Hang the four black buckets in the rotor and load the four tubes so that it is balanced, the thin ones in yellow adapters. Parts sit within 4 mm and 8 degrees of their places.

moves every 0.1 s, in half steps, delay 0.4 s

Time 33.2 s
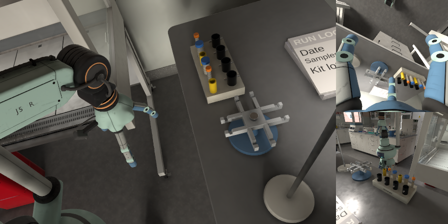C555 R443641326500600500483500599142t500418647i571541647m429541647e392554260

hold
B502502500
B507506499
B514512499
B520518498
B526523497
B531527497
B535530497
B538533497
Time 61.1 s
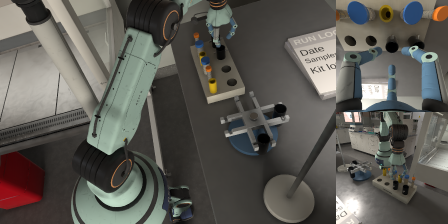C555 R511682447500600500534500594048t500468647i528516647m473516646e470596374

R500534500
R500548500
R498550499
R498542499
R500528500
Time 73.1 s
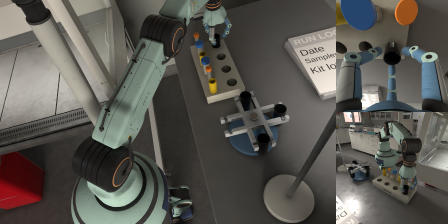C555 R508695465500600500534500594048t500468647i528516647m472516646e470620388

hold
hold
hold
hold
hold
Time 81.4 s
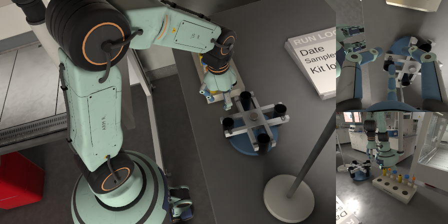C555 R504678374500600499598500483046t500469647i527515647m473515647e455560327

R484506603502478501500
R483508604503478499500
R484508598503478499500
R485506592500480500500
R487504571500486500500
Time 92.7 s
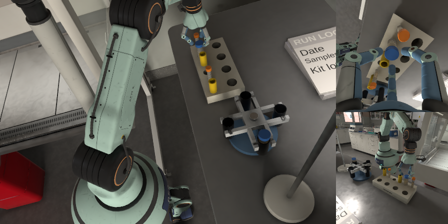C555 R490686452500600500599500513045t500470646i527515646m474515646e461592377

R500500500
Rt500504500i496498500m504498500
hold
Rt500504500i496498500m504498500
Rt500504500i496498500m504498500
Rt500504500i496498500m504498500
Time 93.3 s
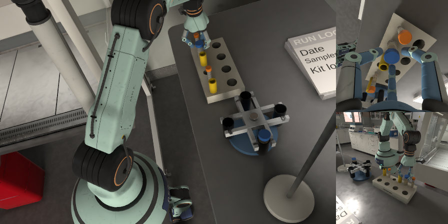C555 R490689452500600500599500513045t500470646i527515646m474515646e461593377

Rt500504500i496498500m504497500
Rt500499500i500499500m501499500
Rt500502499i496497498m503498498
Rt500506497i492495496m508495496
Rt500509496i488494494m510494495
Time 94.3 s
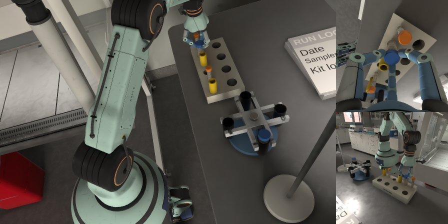C555 R490689452500600500599500513030t500477646i520511646m480511646e461593377

R503392493
R506396487
R511420476
R517448464
R527474444
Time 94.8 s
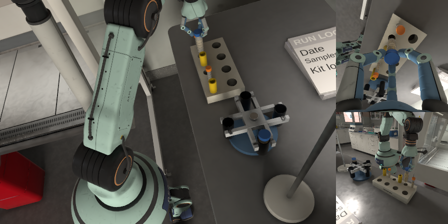C555 R490671452500600500599500512029t500477646i519511646m480511646e460588374

R537494424
R541502409
R545502402
R546502400
R547502403
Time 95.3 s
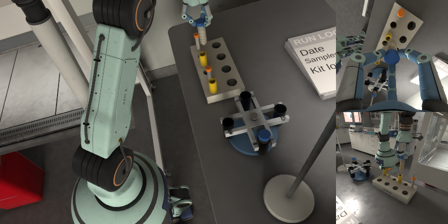C555 R496655441500600500599500513029t500477646i519511646m480511646e459579365

R547502403
R547502401
R545502402
R545502402
R546502404
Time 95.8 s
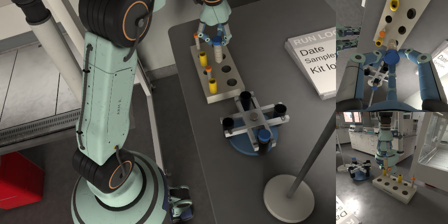C555 R508656414500600501599500513029t500477646i519511646m480511646e461569347

R543502410
R531500431
R521500454
R510500478
hold
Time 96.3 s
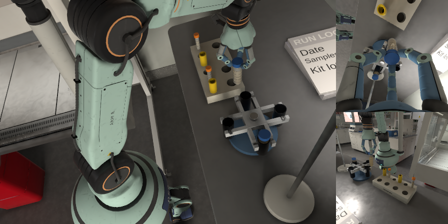C555 R522657385500600501599500513029t500477646i519511646m480511646e461563332

R502500501
hold
R500500500
hold
R498504499
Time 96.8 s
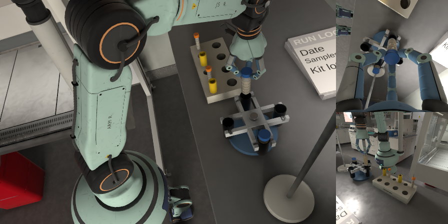C555 R525657379500600500599500513029t500477646i519511646m480511646e461563329

R497510501
R499516502
R500522500
R500530500
R500542500i491494496
R500556500
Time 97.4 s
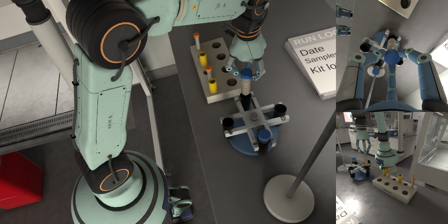C555 R525659379500600500599500513029t500477646i519511646m480511646e461563330

R500562500
R500556500
R500542500
R500530500
R501522498
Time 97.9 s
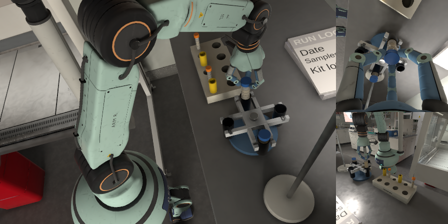C555 R525670379500600500599500513029t500477646i519511646m480511646e464565332

R501514498
R500506500
hold
hold
Rt500504498i496497498m505497498
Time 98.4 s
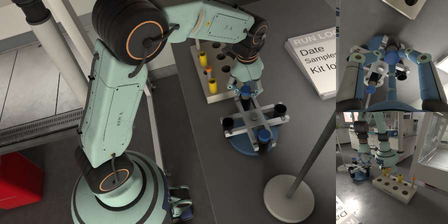C555 R525680379500600500599500513029t500477646i520511646m480511646e469568335

R500496500t500501500i499500500m501500500
R500480500t500498500i502501500m498501500
R499464502t500496500i503502500m496502500
R494448508t500494500i505503500m495503500
R486444516i505503500
R474468532
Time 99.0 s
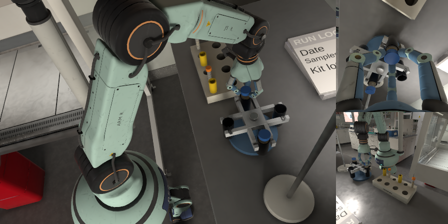C555 R525680379500600500599500513032t500476646i521512647m480512646e469568335

R462498551
R452520566m499500500
R444530575
R440534578
R440534578
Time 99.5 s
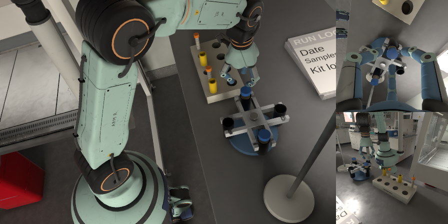C555 R521669384500600500599500513044t500470646i526515647m474515646e463565333

R443530577
R445528572
R458524553
R473516536
R487506518
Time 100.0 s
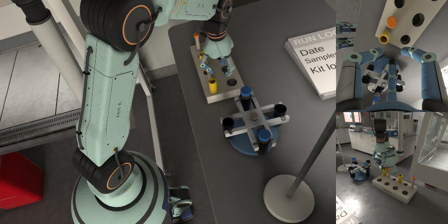C555 R505678405500600499599500512045t500470646i527515647m474515646e462568344

R496502505
hold
hold
R501512498t500505500i496498500m504498500
R503524497
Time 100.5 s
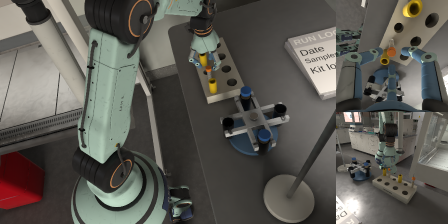C555 R497682416500600500599500512045t500470646i527515647m474515646e461572352

R503526499t500505500i496498500m504498500
R500522500t500502499i497498499
R500514500t500505499i493496498m506496498
R500504500t500501500i498499500m502499500
Rt500504499i495497498m505497498
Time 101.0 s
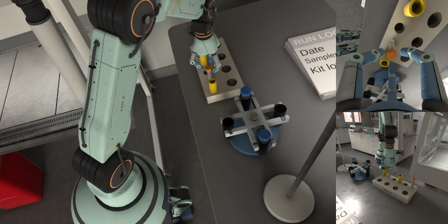C555 R497686415500600500599500513036t500475646i523513647m477513646e462573354

Rt500498501i502501501m498501501
Rt500503501i498499501m502499501
hold
Rt500505500i497498500m503498500
Rt500505500i496498500m504498500
Rt500505500i496498500m504498500
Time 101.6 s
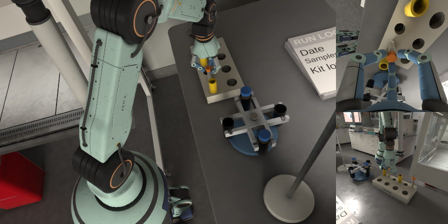C555 R497688415500600500599500513028t500478646i519511645m481511646e463573354

Rt500503500i496498500m504498500
Rt500503498i497498498m503498498
Rt500506497i493495496m507496496
R500498500t500509496i489494494m511494494
R500482500t500508496
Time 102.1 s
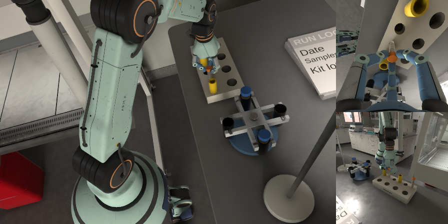C555 R497688415500600500599500513019t500484647i516509647m484509647e463573354

R500460500m510494495
R500432500
R501408498
R502402490
R503408479
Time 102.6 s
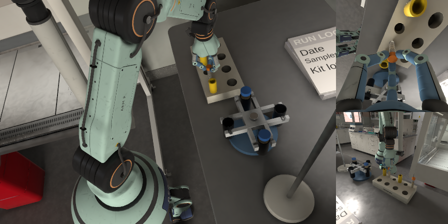C555 R497685415500600500599500513017t500485646i515509646m485509646e462573354

R505434465
R508466453
R509494456
R508510464
R505512480
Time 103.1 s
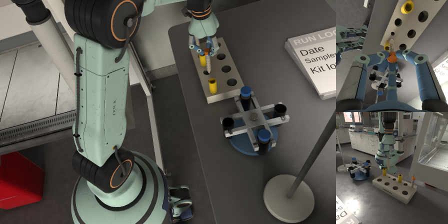C555 R498660411500600500599500513017t500485646i515509646m485509646e455564342

hold
hold
hold
R496506500499500497500
R496514500500500496500
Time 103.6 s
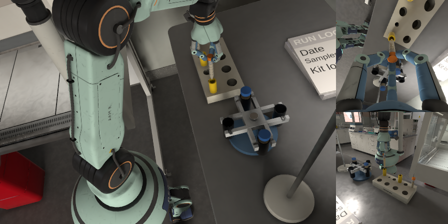C555 R499660403500600500599500513017t500485646i515509646m485509646e454562337

R497520501
R497526501
R498538499
R500550500
R500560500
R500564500
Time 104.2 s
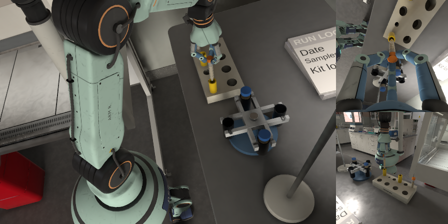C555 R499663403502600500599498512017t500485646i515509646m485509646e454562338

R500554500
R501540498
R501528498
R500522500
hold
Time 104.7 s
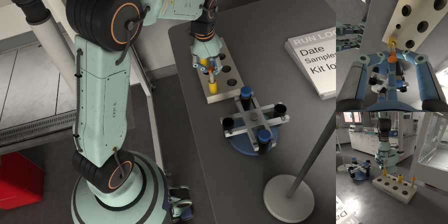C555 R498679403502600500599498513017t500485646i515509646m485509646e459567344

R500502500
hold
hold
Rt500505498i492496496m507495496
Rt500502499i497499499m503498499
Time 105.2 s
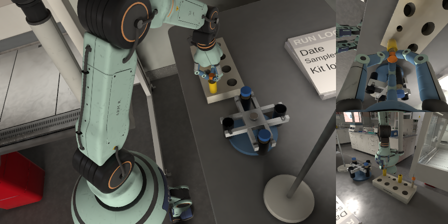C555 R499685403502600500599498513017t500485646i515509646m485509646e461568346

Rt500499500i501501500m499501500
Rt500497500i503502500m497502500
Rt500495500i504502500m496503500
Rt500489500i508505500m492505500
Rt500491500i506503500m494503500
Rt500495500
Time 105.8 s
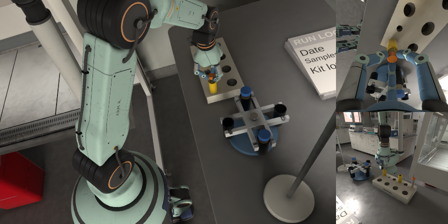C555 R499685403502600500599498513021t500483646i516510646m483510646e461568346

hold
hold
R500502500
R503512499
R504522500501502503500
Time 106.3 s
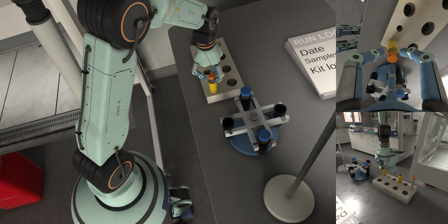C555 R499685403502600500599498513038t500473646i523514646m477514646e461568346

R504528500500502504500
R503530499
R500524500
R500520500
hold
R500502500
